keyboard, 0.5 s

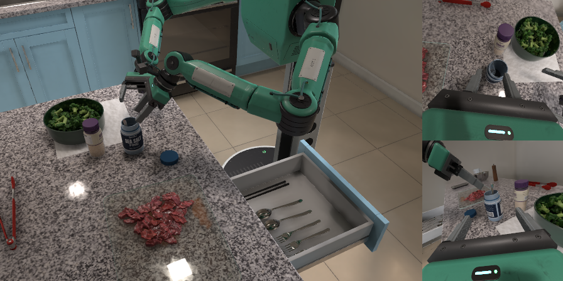R -262 747 1121, -4 15 -99, -100 0 4, 100. L -228 705 973, -64 76 -15, -23 0 97, 48. Camera 994, 0 64 77, 100 0 0

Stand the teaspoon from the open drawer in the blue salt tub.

L> d62 r37 w15 z22
